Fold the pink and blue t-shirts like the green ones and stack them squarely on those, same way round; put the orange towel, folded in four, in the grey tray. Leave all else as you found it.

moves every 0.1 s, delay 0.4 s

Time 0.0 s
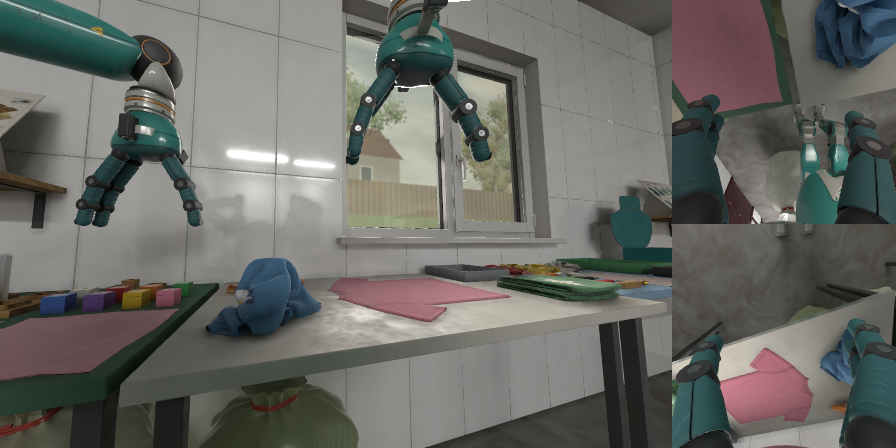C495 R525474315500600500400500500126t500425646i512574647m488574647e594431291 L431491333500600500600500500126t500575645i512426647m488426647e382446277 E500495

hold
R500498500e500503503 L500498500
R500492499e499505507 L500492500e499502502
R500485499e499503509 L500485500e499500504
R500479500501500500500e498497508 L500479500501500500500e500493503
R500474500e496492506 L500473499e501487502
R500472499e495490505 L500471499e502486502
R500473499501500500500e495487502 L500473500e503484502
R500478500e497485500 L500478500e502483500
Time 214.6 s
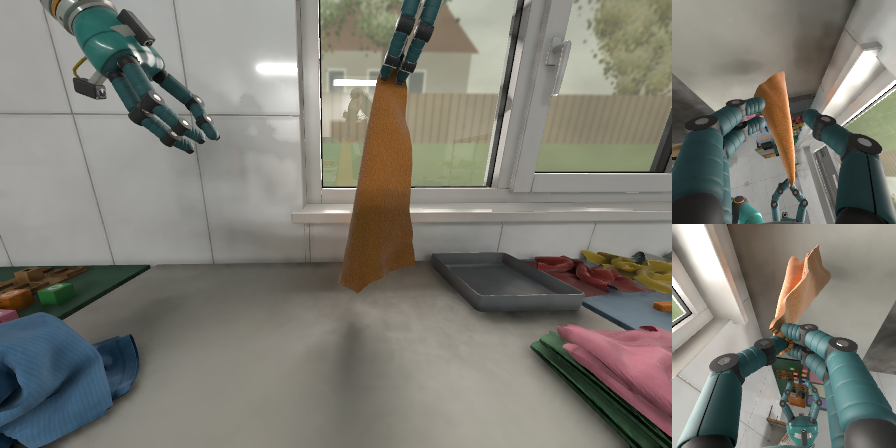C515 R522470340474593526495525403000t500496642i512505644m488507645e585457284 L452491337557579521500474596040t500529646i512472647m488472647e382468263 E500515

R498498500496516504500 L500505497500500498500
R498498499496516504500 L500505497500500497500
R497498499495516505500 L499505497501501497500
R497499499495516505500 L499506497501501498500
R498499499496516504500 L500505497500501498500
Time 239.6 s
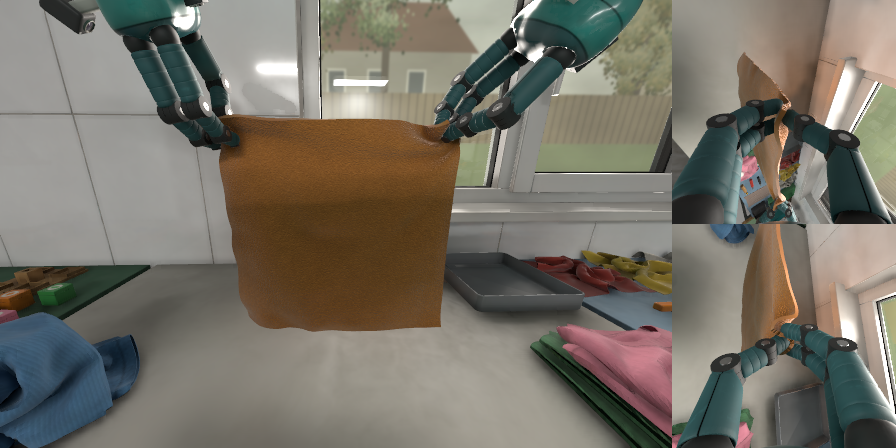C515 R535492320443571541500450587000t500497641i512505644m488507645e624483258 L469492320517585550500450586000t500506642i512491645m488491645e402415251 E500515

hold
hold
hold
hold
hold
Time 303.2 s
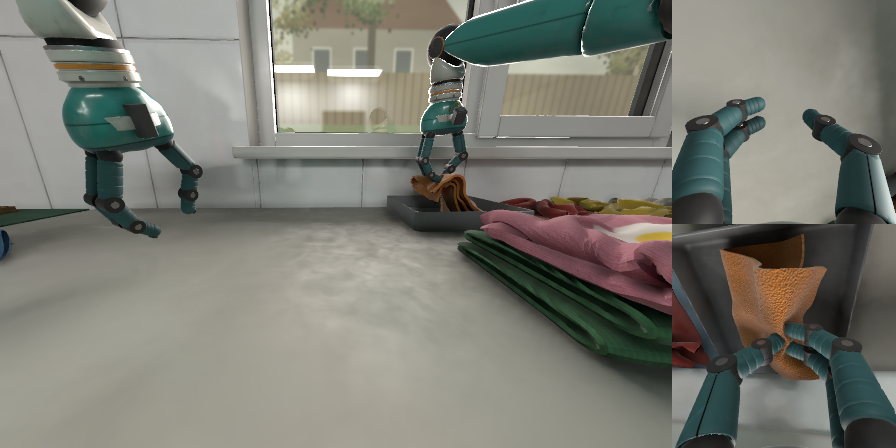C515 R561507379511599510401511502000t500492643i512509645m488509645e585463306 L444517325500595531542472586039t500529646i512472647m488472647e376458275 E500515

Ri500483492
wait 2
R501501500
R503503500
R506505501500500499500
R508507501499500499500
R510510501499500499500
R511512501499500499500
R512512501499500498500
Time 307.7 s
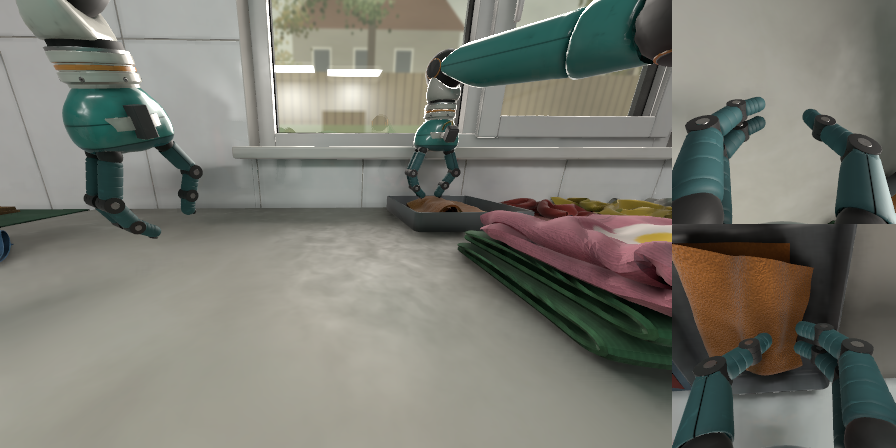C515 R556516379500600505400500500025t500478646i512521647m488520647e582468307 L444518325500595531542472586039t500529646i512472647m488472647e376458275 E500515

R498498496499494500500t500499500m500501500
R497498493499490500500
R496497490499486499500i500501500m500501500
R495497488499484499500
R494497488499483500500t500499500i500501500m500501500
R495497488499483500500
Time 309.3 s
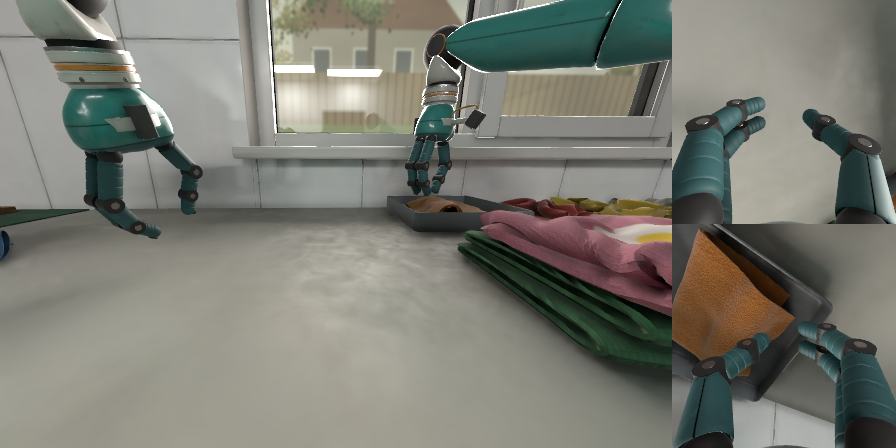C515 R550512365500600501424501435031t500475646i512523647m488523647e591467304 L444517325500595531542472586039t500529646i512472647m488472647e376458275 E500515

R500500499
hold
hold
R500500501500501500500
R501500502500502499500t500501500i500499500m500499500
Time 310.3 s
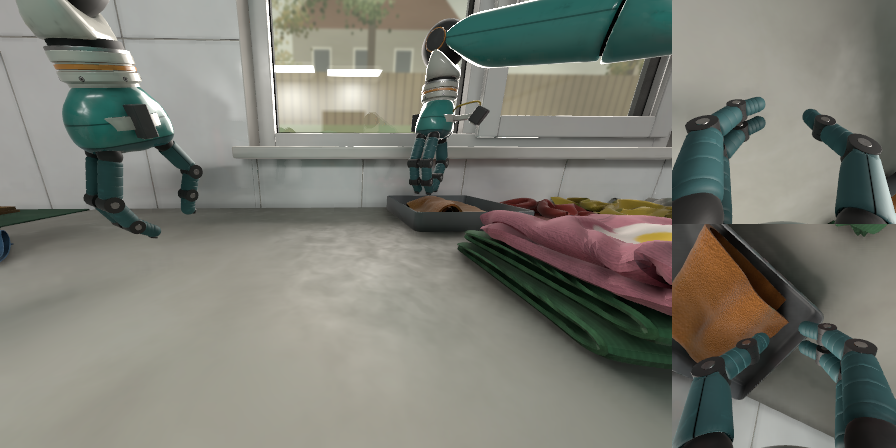C515 R550511364502600501425502434030t500476646i512523647m488523647e591467304 L444517325500595531542472586039t500529646i512472647m488472647e376458275 E500515

R506502510503516495500t500507498i500494499m500495499
R505502510503516495500t500502501i500497501m500498501
R505501510503516495500t500503499i500497499m500497499
R506501510503516495500t500509497i500493498m500492498
R506502509503517495500t500500501i500499500m500499500
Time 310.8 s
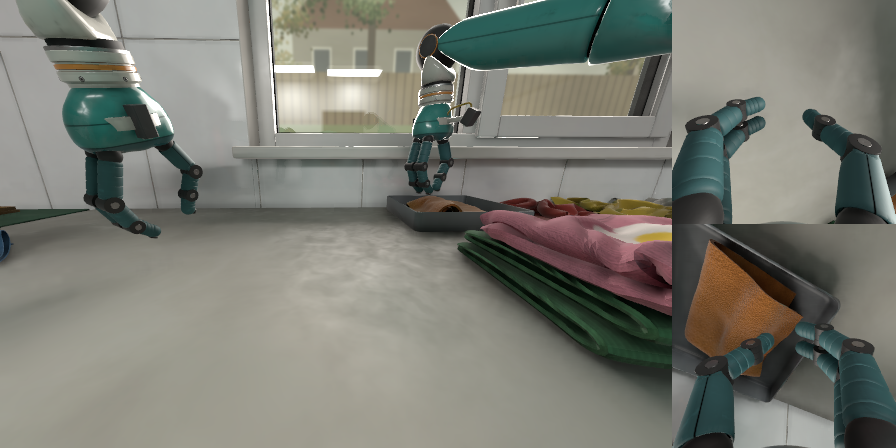C515 R553512369511599504411511457019t500483644i512518646m488519646e587466305 L444517325500595531542472586039t500529646i512472647m488472647e376458275 E500515

R505502509503517495500t500504499i500496499m500497499
R504502509503516495500t500499502i500500501m500500501
R504506508503514495500t500501501i500498501m500498501
R504510508502511496500i500498501
R503515506501507498500m500497501
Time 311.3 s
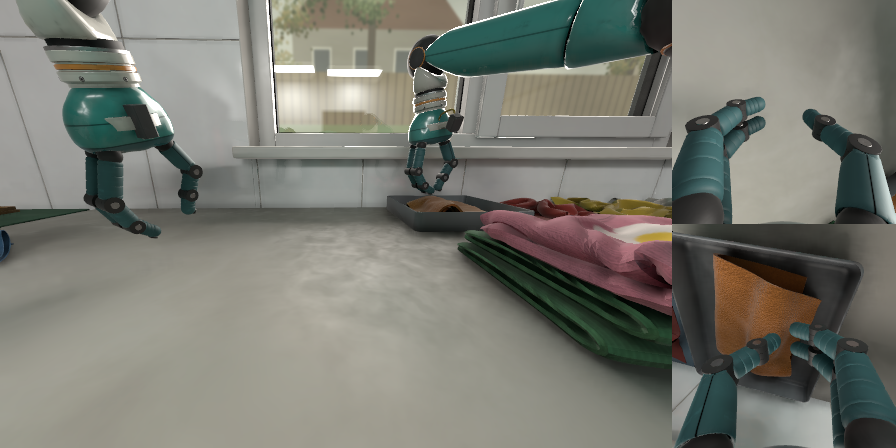C515 R555513374520598504403520484011t500487644i512514645m488515645e581466307 L444517325500595531542472586039t500529646i512472647m488472647e376458275 E500515

R502520503501503499500t500504499i500498499m500498499
R501521500t500500501i500499500m500498500
R500518500t500503499i500497499m500497499
R500513500t500506498i500495499m500495499e501503500
R500509500
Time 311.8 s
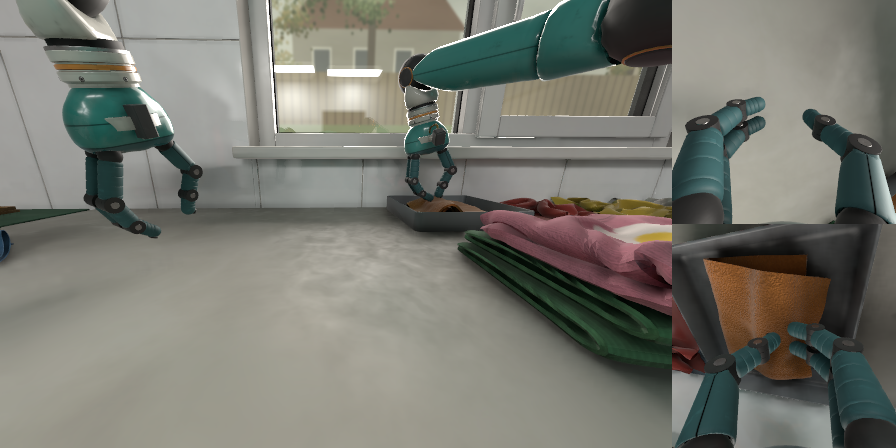C515 R557519377526596503404526502006t500488645i512512646m488512646e575469309 L444517325500595531542472586039t500529646i512472647m488472647e377458275 E500515

R500505500t500503499m500498499
Rt500501500i500498500
R501503500t500499500i500499500m500501500
R503503500t500498501i500501500m500502501
R504502500t500491502i500507501m500508502
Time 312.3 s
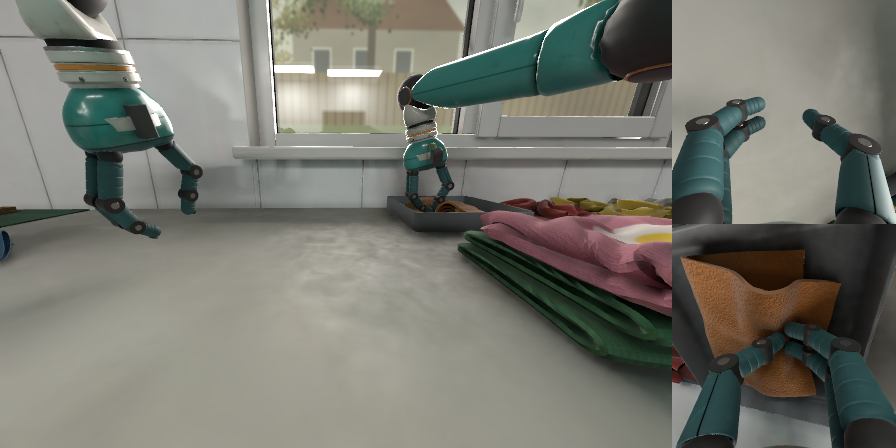C515 R557525377527596504404527502000t500493644i512509646m488508645e576471309 L444518325500595531542472586039t500529646i512472647m488472647e376458276 E500515

R504502500t500492502i500505501m500505501
R505502500t500486502i500511501m500510501
R505502499i500508501m500505500
R504501500t500486501i500514501m500509500
R504500500t500490501i500510501m500505500
R505500500t500486500i500516500m500512500
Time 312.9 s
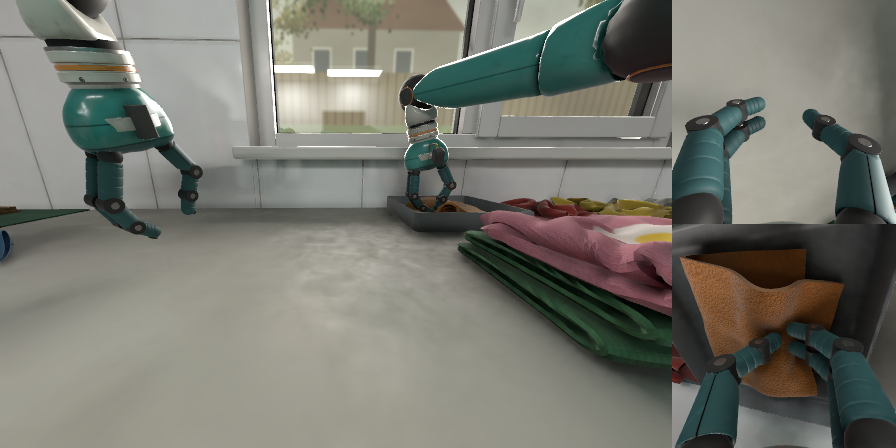C515 R558525377526596504404526501009t500487645i512512646m488513646e577471308 L444518325500595531542472586039t500529646i512472647m488472647e377458275 E500515

R505500500t500490501i500511501m500508501
R504500500500500501500t500486500i500515500m500514500
R504500500500500503500i500513500m500511500
R504501500500500504500t500488500i500515500m500513500
R505501500500500503500t500488500i500513500m500512500
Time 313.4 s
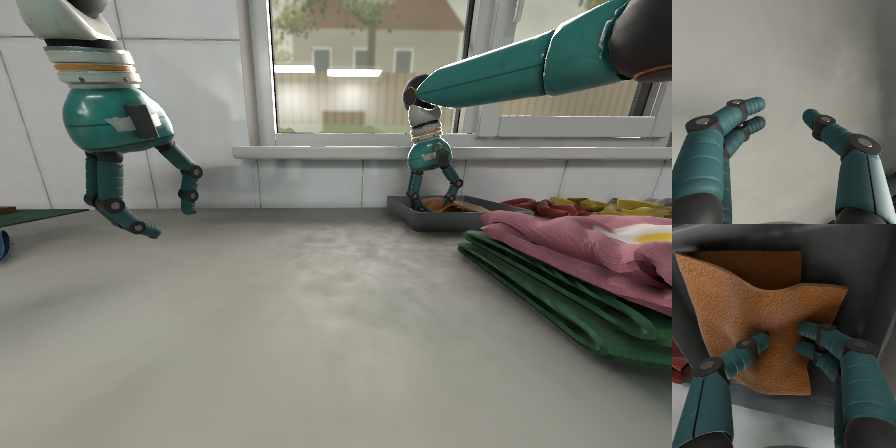C515 R561525377526596503404526501035t500472645i512525646m488524646e578471308 L444518325500595531542472586039t500529646i512472647m488472647e377458275 E500515

R505501500500500503500i500511500m500504500
R504501500500500503500t500503500i500498500m500495500
R504500500500500502500t500514499i500488500m500489499
R504499500500500502500t500521497i500482499m500485498
R503500500500500502500t500514498i500488499m500491499
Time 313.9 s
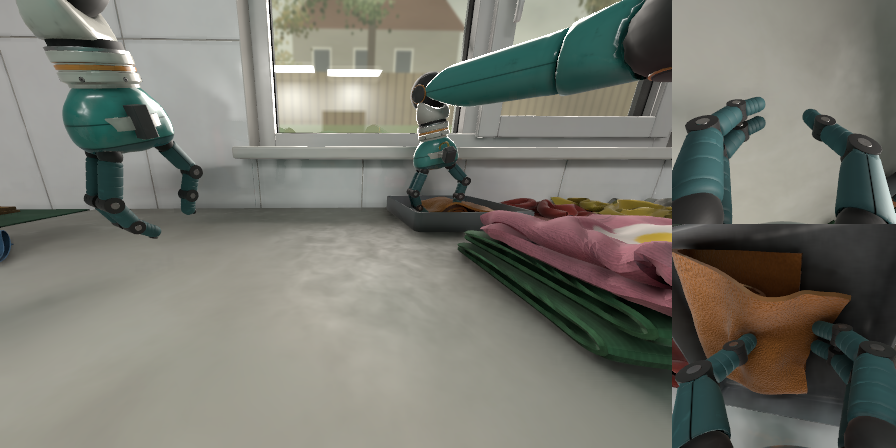C515 R563525377521598503402521501069t500456645i512543646m488541646e581471307 L444518325500595531542472586039t500529646i512472647m488472647e376458275 E500515

R503500500500500502500t500503500i500496500m500498500
R504500500500500502500t500486502i500511501m500513501
R504500500500500502500t500485503i500511502m500512502
R504501500t500488502i500508501m500509501
R504501500500500501500t500489500i500505500m500506500
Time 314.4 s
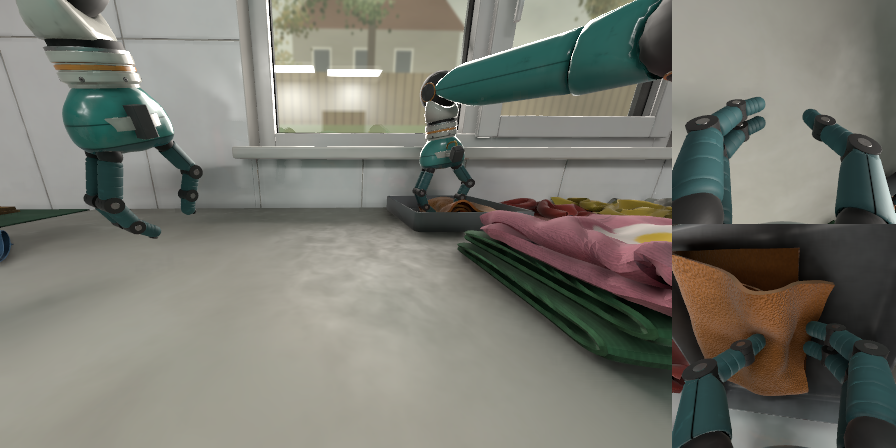C515 R565525377518598503402518501036t500474643i512528645m488527645e584471306 L444517325500595531542472586039t500529646i512472647m488472647e376458275 E500515

R504500500500500502500t500488500i500507500m500507500
R504500500t500488500i500505500m500505500
R504500500500500501500t500488499i500508500m500508500
R504500500500500501500t500486499i500510500m500510500
R503500500t500488499
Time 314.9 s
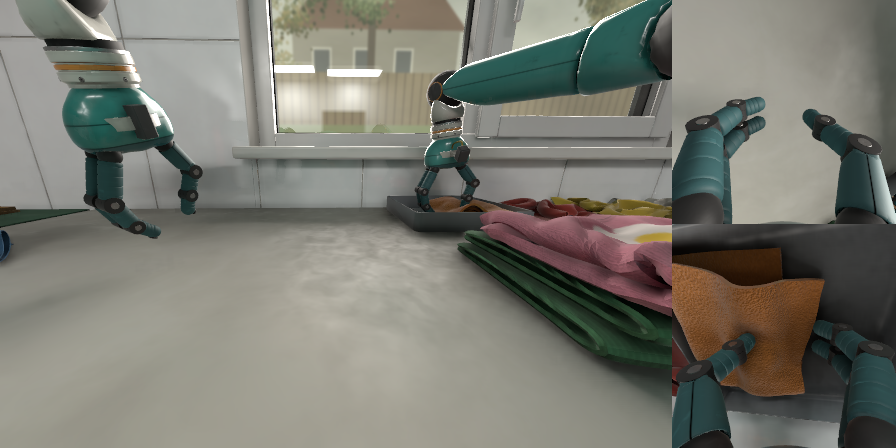C515 R566525377515599504401515501066t500457646i512540647m488540646e586472306 L444518325500595531542472586039t500529646i512472647m488472647e376458275 E500515

hold
R501498500
R501495500501500501500t500500499
R500488499502500503500t500502500
R500481498503500504500t500503500
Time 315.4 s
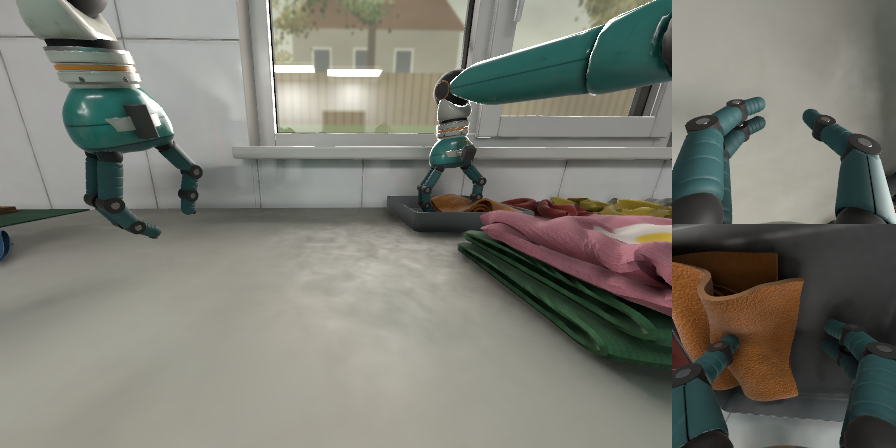C515 R568524377513599504401513501096t500439645i512552647m488552647e587472305 L444518325500595531542472586039t500529646i512472647m488472647e376458275 E500515

R500474497504499504500t500507501i500499500m500498500
R500470496504499504500t500511501i500496500m500495500
R500470493504500504500t500507501i500497500m500497500
R500471491505500503500t500504500i500497500m500498500e517485492
R500471489505500502500i500496500m500497500e518486489
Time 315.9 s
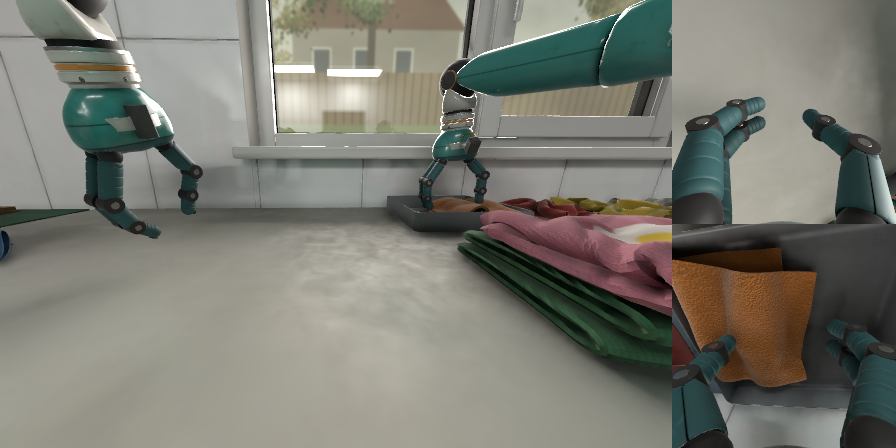C515 R568518376509599507400509502095t500440645i512553647m488553647e592469303 L444518325500595531542472586039t500529646i512472647m488472647e376458275 E500515

R500471488504500501500t500502500m500496500
R500473488504499501500t500503500i500496500m500495500
R500474488504499501500t500504500i500496500m500496500
R500472488504500502500t500504500i500495500m500495500
R499472489504500502500t500504500i500495500m500495500
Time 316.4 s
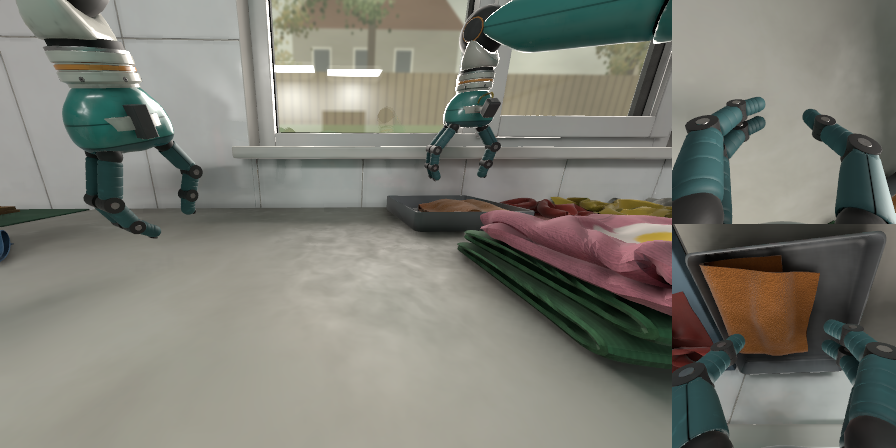C515 R568501371504598517400504502081t500449645i512547647m488547647e601463299 L444518325500595531542472586039t500529646i512472647m488472647e376459275 E500515

R500474490504500501500i500495500m500495500
R500477490503500501500t500503500i500496500m500496500
R500483492502500501500t500505500
R500489495t500505500
R500494498501500500500t500502500i500498500m500498500
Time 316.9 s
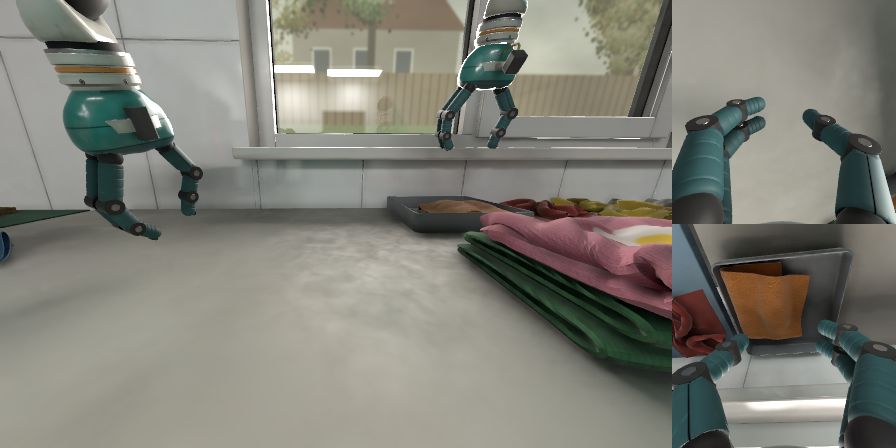C515 R568486365502597525400501501069t500455645i512541647m488540647e606458294 L444518325500595531542472586039t500529646i512472647m488472647e376459275 E500515

Rt500506499i500493499m500494499
Rt500501500i500499500m500499500
Ri500501500m500502500
Rt500500501i500502500m500502500
R499501501i500501500m500501500
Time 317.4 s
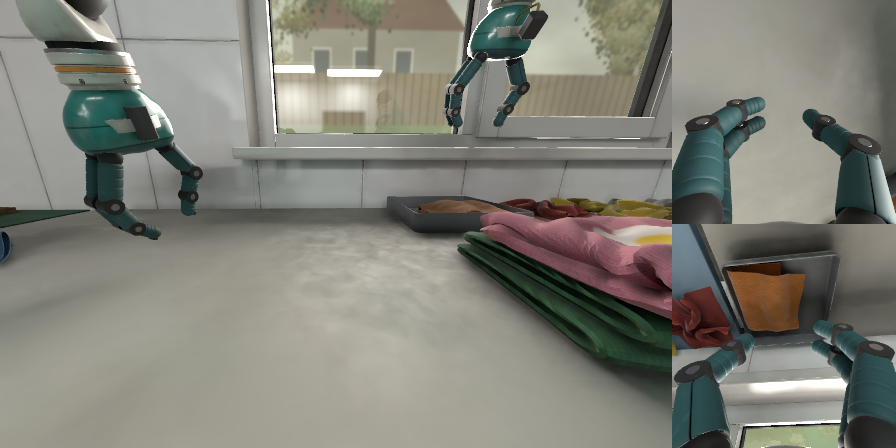C515 R568481363501596528400500501059t500460645i512537647m488536646e608456293 L444518325500595531542472586039t500529646i512472647m488472647e376459275 E500515

R499503502499500500500t500501500i500499500m500499500
R499508503498500499500t500503499i500498500m500498500
R498512505498500499500t500501500i500499500m500499500
R497517507497500499500t500502500i500498500m500498500
R495521509496500499500t500507499i500494499m500495499
R494524510495500498500t500502500i500499500m500499500
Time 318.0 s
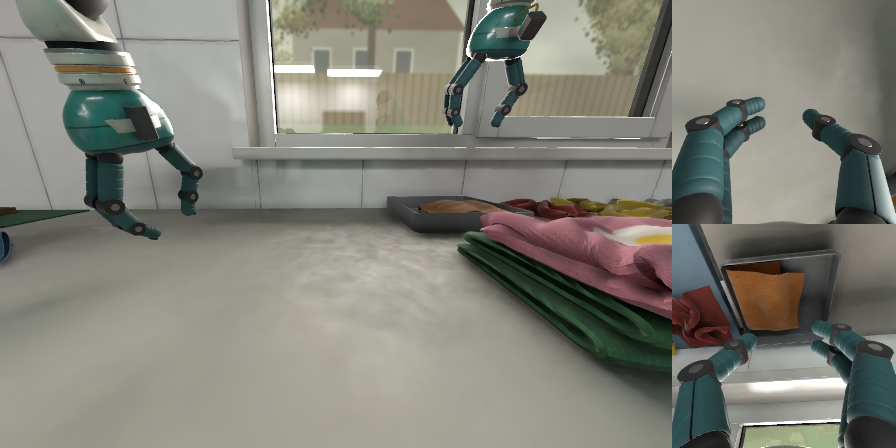C515 R567482364501596526400501501057t500463645i512536647m488537646e607456294 L444518325500595531542472586039t500529646i512472647m488472647e376459275 E500515

R494525510496500498500t500509498i500493499m500493499
R495525510496500498500t500502501i500497501m500497501
R495525511496501498500t500505500i500495500m500496500e486507508
R495525511496501498500t500512498i500491499m500491499e484504510
R495525511495500498500t500502500i500498500m500498500
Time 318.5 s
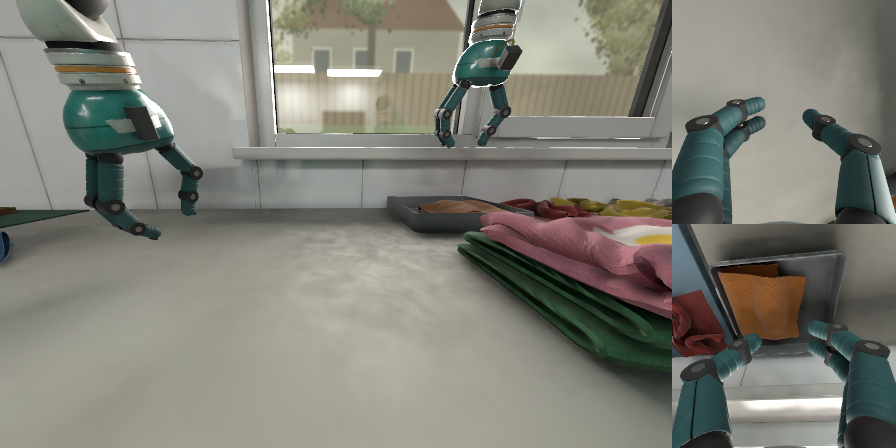C515 R565492368503598520400503501049t500467645i512533646m488533646e601460298 L444518325500595531542472586039t500529646i512472647m488472647e376459275 E500515

R495525511495500499500t500507498i500493499m500494499
R494524511496500499500t500498502i500499501m500498501
R495526509496500498500t500502500i500498500m500499500
R496526508497500498500t500507499i500494499m500495499
R497526506498500499500t500501500i500498500m500499500
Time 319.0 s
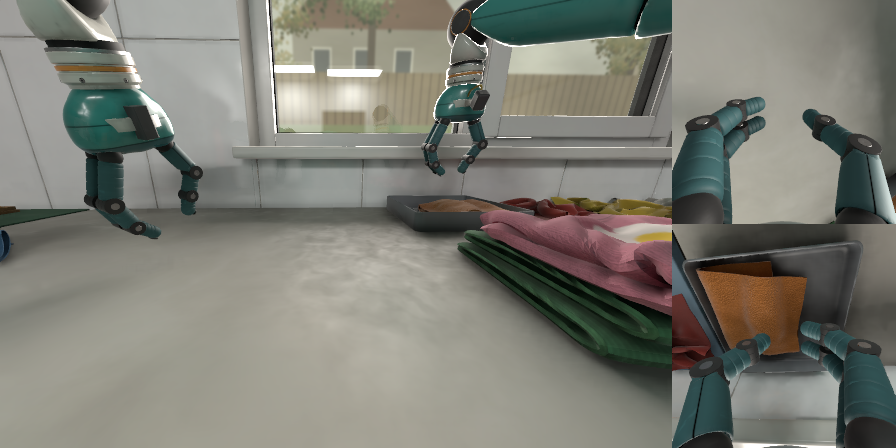C515 R563505373507599511400507501032t500477644i512525646m488526646e592464303 L444517325500595531542472586039t500529646i512472647m488472647e376458275 E500515

R499527504t500497501i500501501
R500524503i500503501m500501501
R500519501
R499513501
R500509500
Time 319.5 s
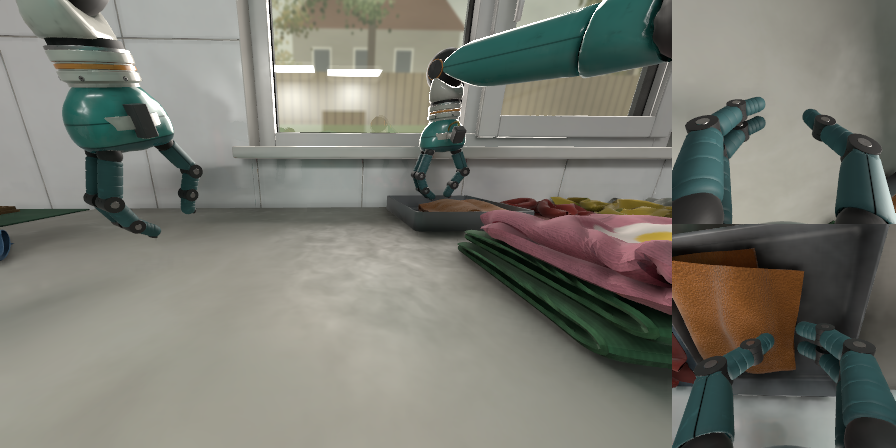C515 R561521378509599505400509501025t500479645i512521646m488522646e584470306 L444517325500595531542472586039t500529646i512472647m488472647e376458275 E500515

R500505500
Ri500499500
R501503500t500502500i500498500m500498500
R502503500t500508498i500494499m500494499
R503503500t500516494i500488496m500488496
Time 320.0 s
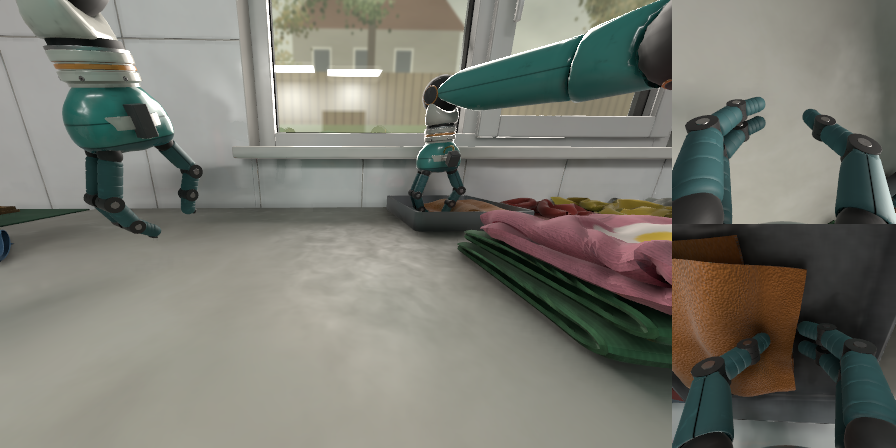C515 R560527378509599505400509501029t500476645i512522647m488523646e584473307 L444517325500595531542472586039t500529646i512472647m488472647e377458275 E500515

R503502500t500522491i500482494m500483494
R502501500t500520491i500484494m500484494
R502501500t500512496i500489497m500489497
R502501500t500512495i500489496m500489496
R503501500i500489496m500489496
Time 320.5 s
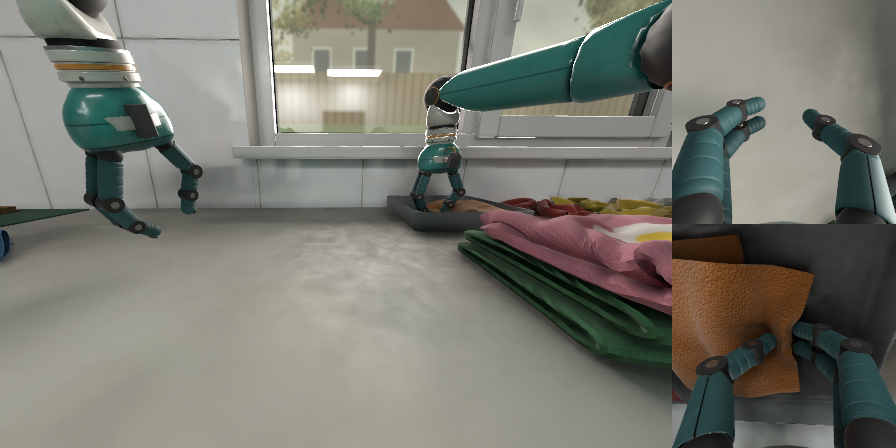C515 R561528378509599505400509501006t500490641i512512643m488513643e584474306 L444517325500595531542472586039t500529646i512472647m488472647e376458275 E500515

R503501500t500515493i500486495m500486495
hold
R501500500t500516492i500485494m500485494
Ri500484494
Rt500517491m500485493
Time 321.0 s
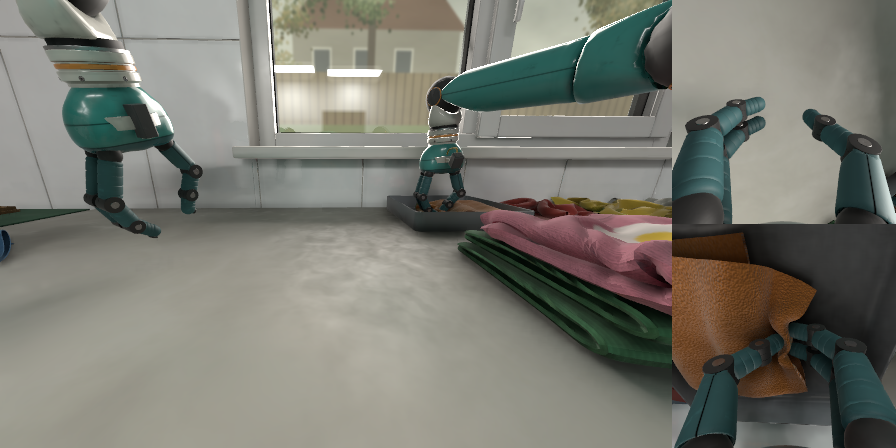C515 R562527378509599505400509501002t500492641i512511644m488511644e585474306 L444517325500595531542472586039t500529646i512472647m488472647e376458275 E500515

hold
Ri500484493m500484493
R501501501
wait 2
Rt500518491
R500499500
R500497500
